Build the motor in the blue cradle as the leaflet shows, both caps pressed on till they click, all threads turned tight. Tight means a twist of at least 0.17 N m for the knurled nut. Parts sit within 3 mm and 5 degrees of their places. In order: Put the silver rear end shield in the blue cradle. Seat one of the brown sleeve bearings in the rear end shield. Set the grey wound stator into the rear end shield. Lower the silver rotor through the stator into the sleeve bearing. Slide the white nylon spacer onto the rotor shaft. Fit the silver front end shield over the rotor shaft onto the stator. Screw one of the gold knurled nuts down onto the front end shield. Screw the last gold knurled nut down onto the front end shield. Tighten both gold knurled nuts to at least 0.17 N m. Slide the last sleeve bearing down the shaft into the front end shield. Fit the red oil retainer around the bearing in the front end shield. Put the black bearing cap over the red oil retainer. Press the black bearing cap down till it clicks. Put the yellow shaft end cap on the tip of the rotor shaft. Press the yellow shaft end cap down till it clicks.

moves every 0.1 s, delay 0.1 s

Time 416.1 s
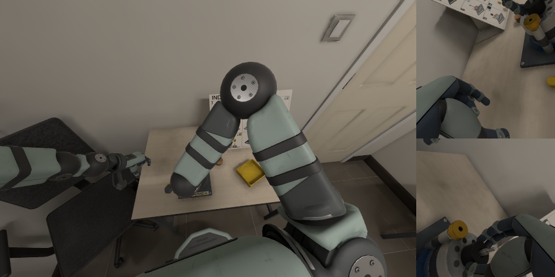C550 R485635313502600504481497598029t513519604i520560605m505560605r492534551e518533301 L434634318500600500447500415026t513487604i513434605m505464562r492466555e407528260 E484551

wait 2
Rt500502500i500499500
Rt500501500m500499500
Rt500499500i500501500m500501500
hold
Rt500499500i500501500m500501500
Rt500499500i500502500m500501500
Rt500497500i500503500m500503500
Rt500496500i500505500m500504500
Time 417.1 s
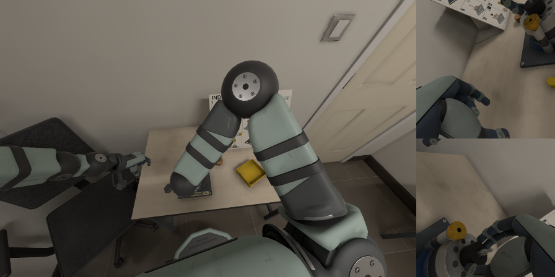C550 R484634313502600504481497598033t512517604i520563606m505562605r492534551e518533301 L434634318500600500447500415026t513487604i513434605m505464562r492466555e407528260 E484551

Rr500500502
Ri500502500r500499503
Rr500499503
Rt500499500r500500502
Rr500500502
hold
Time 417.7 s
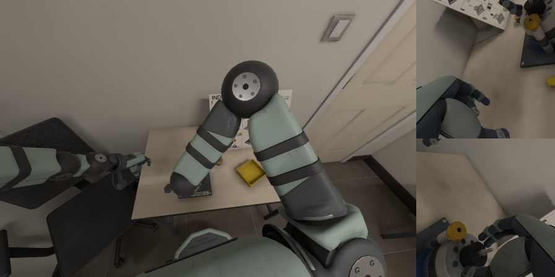C550 R484634313502600504481497598040t512513604i520566606m505565605r492534556e518533301 L434634318500600500447500415026t513487604i513434605m505464562r492466555e407528260 E484551

hold
Li500499500m500500501
Lt500505501i501493501m499499510
Lt500513501i504485501m499489528
Lt500519499i506481499m499465539
Lt500518498i503485498m500453531
Li504491498m501461514
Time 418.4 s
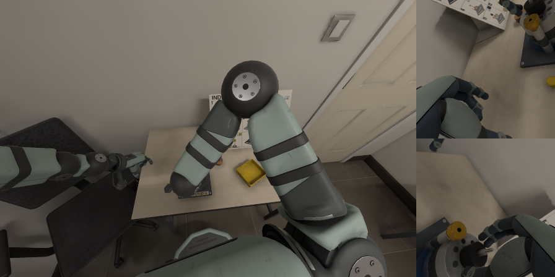C550 R484634313502600504481497598040t512513604i520566606m505565605r492534556e518533301 L434634318500600500447500415059t512502605i517417606m504444598r492466555e407528260 E484551

Lm501476502
hold
hold
hold
hold
hold
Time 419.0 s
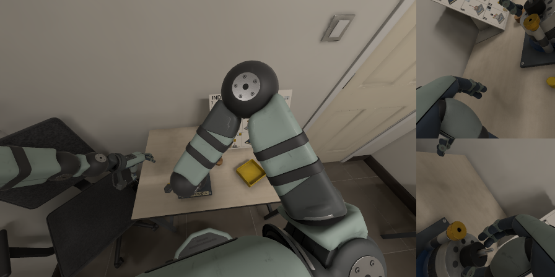C550 R484634313502600504481497598040t512513604i520566606m505565605r492534556e518533301 L434634318500600500447500415081t512511603i520411604m505411605r492466555e407528260 E484551

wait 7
R501498499 L503500499t500497501i500501501m500501500
R501489499 L511506496500498500500t500492501i500508501m500505500
R503479501 L520512492500496500500t500489501i500511501m500508500
R511472509500496500500e536483504 L529518489500495501500t500488500i500512500m500510500
R521471518499492501500e558486512 L533521488500494501500t500489500i500510500m500511500
R532477529498488501500e579494518 L535522488500494500500t500489500i500510500m500511500
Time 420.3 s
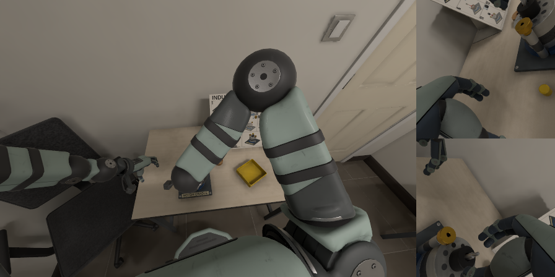C550 R487625316502600504477497597040t512513604i520566606m505565605r492534556e533526302 L443640315500600500452500412063t512498604i520424605m505420605r492466555e412531268 E484551

R538484536498485500500e593507518 L533520489501495500500i500511500m500511500
R541488538498483500500 L527517491501496500500t500494500i500505500m500511500
R540490537498483500500 L520513492500496500500t500495500i500505500m500505500
R534495531499485500500 L511506495i500503500m500505500
R527501525499489500500 Lt500497500i500503500
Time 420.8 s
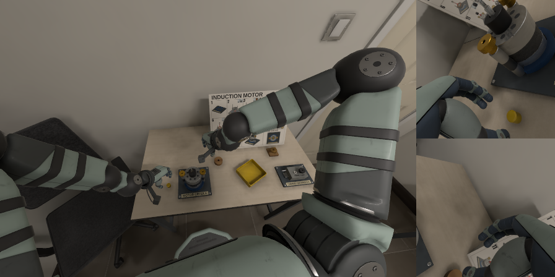C551 R505618334500600500452500588040t512513604i520566606m505565605r492534556e577534304 L456649310500600500460500408039t512487604i520435605m505435605r492466555e418536276 E484551

R515503514500494500500 L499500498t501495500i500503500m500503500
Lt500499500i500501500m500501500
Lt500496500i500503500m500502500
L499499499t500501500i500499500m501500500
Li500499500
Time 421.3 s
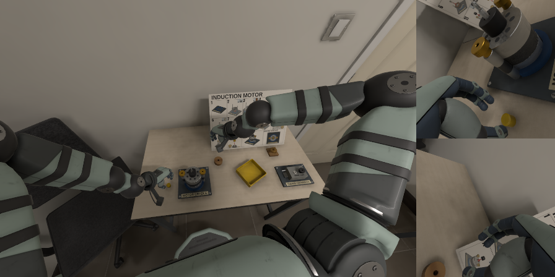C550 R511619339500600500445500584040t512513604i520566606m505565605r492534556e584538304 L457649310500600500460500408031t513483605i520439605m505438605r492466555e419536276 E484551

Lm500499500
hold
R499499499
hold
hold
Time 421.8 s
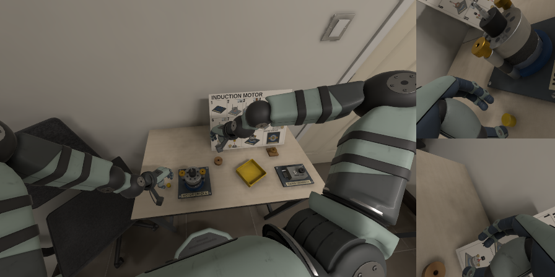C550 R510619339500600500445500584040t512513604i520566606m505565605r492534556e583538304 L456649310500600500460500408034t513484605i520437605m505437605r492466555e418536276 E484551

hold
L500509499
L500519499
R499499499 L500522499
L499517499
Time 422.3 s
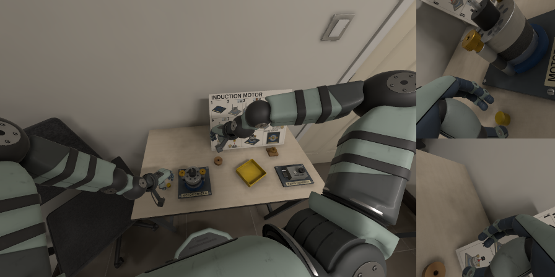C550 R510619339500600500445500584040t512513604i520566606m505565605r492534556e583538304 L457655310500600500460500408034t513484605i520437605m505437605r492466555e418542279 E484551

L499509499
hold
hold
hold
Lt500498500i500502500m500501500
Lt500495500i500505500m500504500
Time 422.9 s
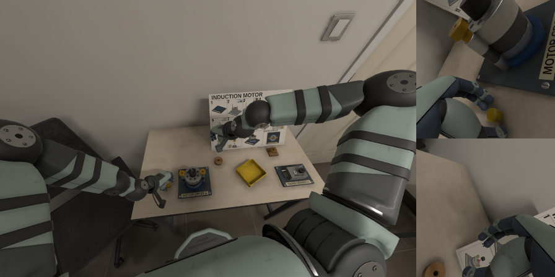C550 R510619339500600500445500584040t512513604i520566606m505565605r492534556e583538304 L456657310500600500460500408034t513484605i520438605m505437605r492466555e417545280 E484551

Lt500495500
Lt500495500i500505500m500504500
Lt500496500i500505500m500504500
Lt500496500i500505500m500504500
Lt500496500i500505500m500504500
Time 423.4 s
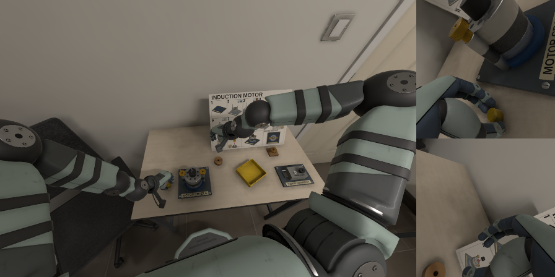C550 R510619339500600500445500584040t512513604i520566606m505565605r492534556e583538304 L456657310500600500460500408020t513477605i520446605m505444605r492466555e418545280 E484551

Lt500496500i500505500m500504500
Lt500496500i500505500m500504500
Lt499500500i500501500m500505500
Lm500505500
Lt500498499i499502499m500501500
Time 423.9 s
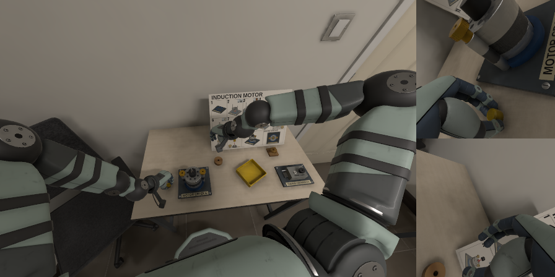C550 R510619339500600500445500584040t512513604i520566606m505565605r492534556e583538304 L456657310501600500460500408014t512476605i520449606m505450605r492466555e417545280 E484551

Lt501492498i499504499m500500499
Lt501488497i499506498m500501498r500500498
Lt501491498i499505499
Lt501491498m500504499r500500497
Lt501492498i499506498
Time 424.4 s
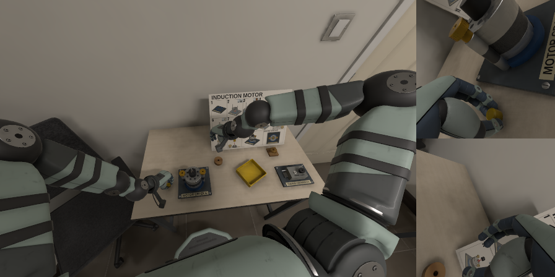C550 R510619339500600500445500584040t512513604i520566606m505565605r492534556e583538304 L456657310500600500460500408012t512473604i520450606m505449605r492466553e418545280 E484551

Lr500500498
Lr500500498
L500498499
L500489499r500500498
L501478499r500500498
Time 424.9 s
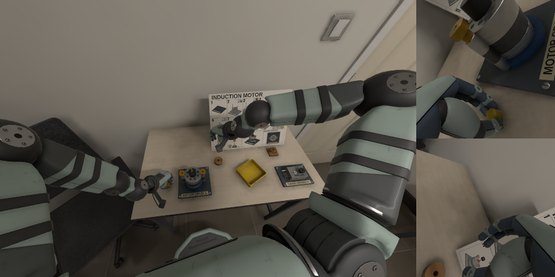C550 R510619339500600500445500584040t512513604i520566606m505565605r492534556e583538304 L456656310501600500460500408011t512474605i520450605m505449605r492466550e418543280 E484551

L501464499t501491497
L503455499r500499498
L510451501m500504498
L520452502501500499500
L531458504t502490497r500499499
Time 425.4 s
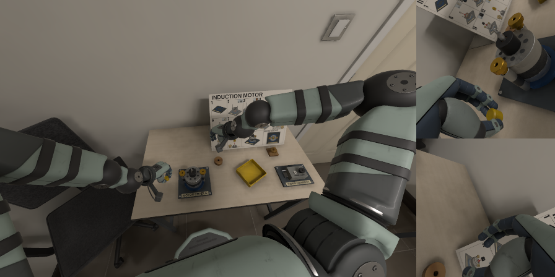C550 R510619339500600500445500584040t512513604i520566606m505565605r492534556e583538304 L461634310501600501460501408011t512474604i520450605m505450605r492465547e424523268 E484551

L540466505501500499500
L545471507
L544476506500500498500t501489497i499506498
L536487504
L525498502501500499500
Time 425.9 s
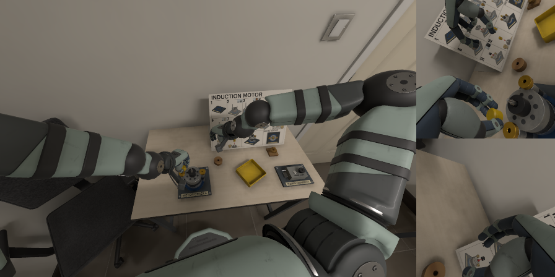C550 R510619339500600500445500584040t512513604i520566606m505565605r492534556e583538304 L481621313503600501460502408011t513474604i520450605m505449605r492464547e443514262 E484551

L513503501
hold
Lt501489497i498507498m499505498
L499499498
hold
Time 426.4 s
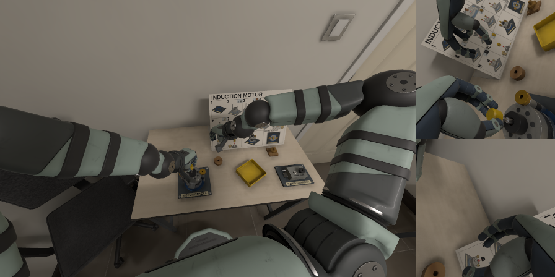C550 R510619339500600500445500584040t512513604i520566606m505565605r492534556e583538304 L485622313503600502460503409011t513473604i520450606m505450605r492464547e447514263 E484551

Lt502488497
L499499499
hold
hold
hold
L499503499498500498500
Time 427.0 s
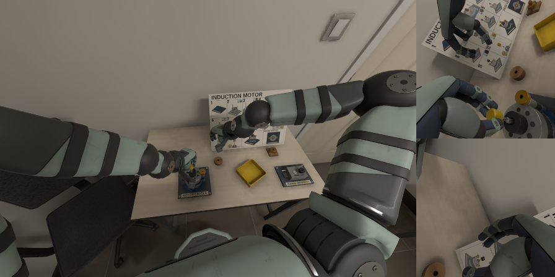C550 R510619339500600500445500584040t512513604i520566606m505565605r492534556e583538304 L485621313503600502460503409011t513473605i520450606m504450605r492464547e446514263 E484551

L498506500497500496500
L498505500
hold
Lt500489496
hold
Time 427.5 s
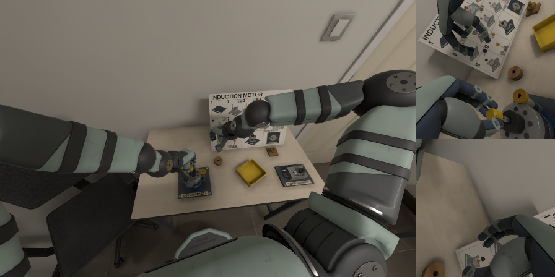C550 R510619339500600500445500584040t512513604i520566606m505565605r492534556e583538304 L485623313507600499460501408011t513473605i520450606m504450605r492464547e444516265 E484551

hold
L499500499
hold
hold
hold
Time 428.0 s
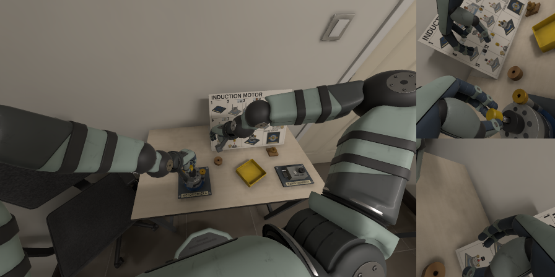C550 R510619339500600500445500584040t512513604i520566606m505565605r492534556e583538304 L485623313506600499460502408011t512473604i520450606m504450605r492464547e444516265 E484551

L500500499
L500500499501500499500
L500502499
L500504499
L500505499
L499505499
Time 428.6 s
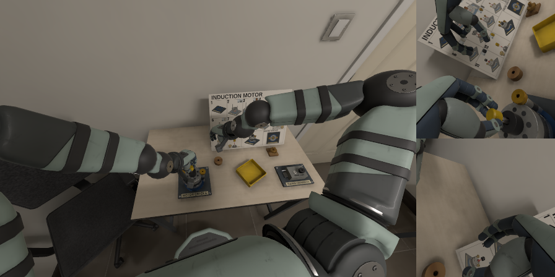C550 R510619339500600500445500584040t512513604i520566606m505565605r492534556e583538304 L485625314507600500460502408011t512473604i520450606m504450605r492464547e444517267 E484551

L499506499
L499506499
L499504499
hold
hold
Lt501494499i500504499m500502499
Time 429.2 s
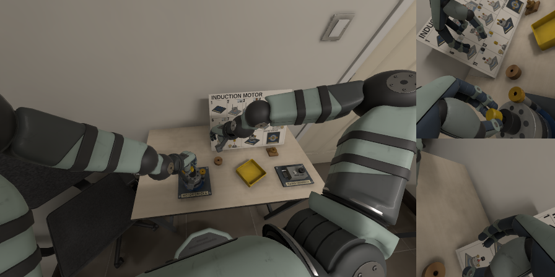C550 R510619339500600500445500584040t512513604i520566606m505565605r492534556e583538304 L485627314507600500460503408011t512474604i520451606m504450605r492464547e444519269 E484551

Lt500501500i500501500m500501500
Li500499500m500499500
hold
Lt500500499i500498500m500498500
Lt500501500
Lt500505500i499494500m500495500
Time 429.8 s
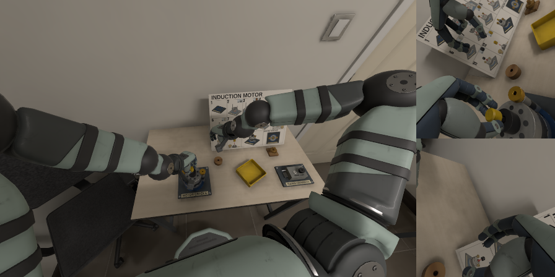C550 R510619339500600500445500584040t512513604i520566606m505565605r492534556e583538304 L485627314507600500460503408015t512476604i520448606m504448605r492464547e444519269 E484551

Li499493499m500495500r500501504
Lt501503500i500495499r500502506
Lt501500500m501498500r500501507
Lr500501505
hold
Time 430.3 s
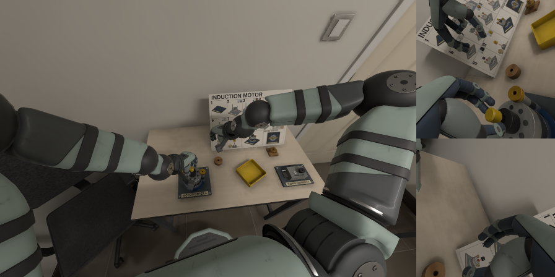C550 R510619339500600500445500584040t512513604i520566606m505565605r492534556e583538304 L485627314507600500460503408024t513479604i520442605m505443605r492466554e444519269 E484551

hold
L500490498502499503500
L500482498503499505500
L501486497503500504500
hold
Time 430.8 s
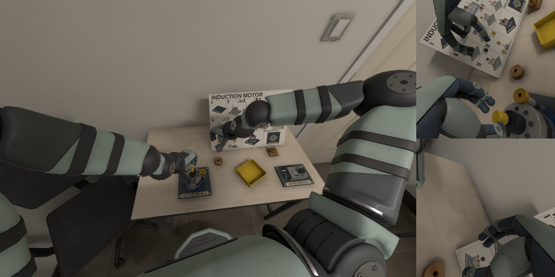C550 R510619339500600500445500584040t512513604i520566606m505565605r492534556e583538304 L485623314502600503460504408024t513479604i520442605m505443605r492467555e447515264 E484551

L499499499
hold
hold
hold
L501499498
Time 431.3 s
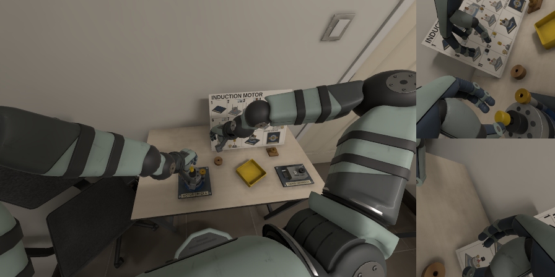C550 R510619339500600500445500584040t512513604i520566606m505565605r492534556e583538304 L485623314502600503460504408024t513479604i520442605m505443605r492467555e448515264 E484551

L501499498
L500499498
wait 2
Lt500499500m500501500
Lt500496500i500504500m500504500
hold
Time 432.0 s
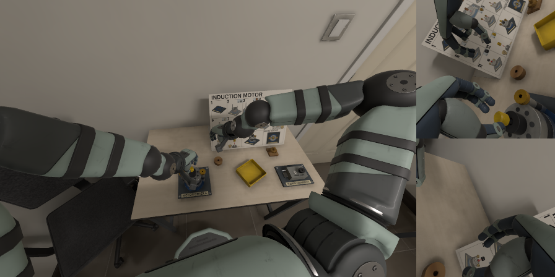C550 R510619339500600500445500584040t512513604i520566606m505565605r492534556e583538304 L485623313502600503460504408022t513478604i520443605m505444605r492467555e448515264 E484551

Lt500496500m500504500
Lt500497500i500504500m500504500
Lt500497500m500504500
Lt500497500i500504500m500504500
Lt500497500i500504500m500504500
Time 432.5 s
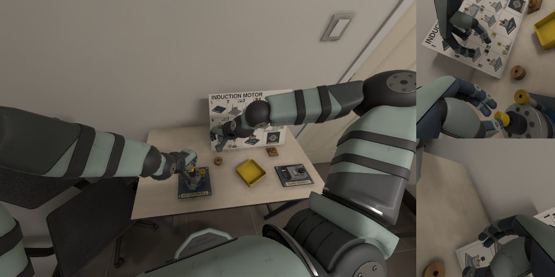C550 R510619339500600500445500584040t512513604i520566606m505565605r492534556e583538304 L485623313502600503460504408010t513473604i520449605m505450605r492467555e448515264 E484551

Lt500497500i500504500
Lt499500500i500499500m499500500
Lt500496499i499502499m500502499
Lt500500501i500501500m500501500
Lt500501500i500499500m500499500
Lt500495499i500501500m500502500
Lt500499500i500500501m500500501
